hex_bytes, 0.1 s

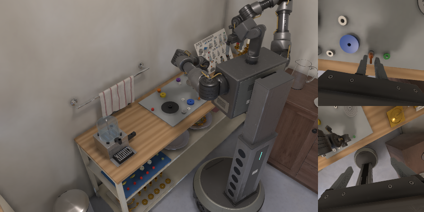R 476 917 1581, 0 100 0, 86 0 50, 110. L 265 1288 1571, 0 100 -1, 78 0 62, 22. Base. Camera 2094, -2 66 75, 100 4 0

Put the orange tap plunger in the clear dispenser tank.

8008008008008008000008008008008007FF80DD99800800800
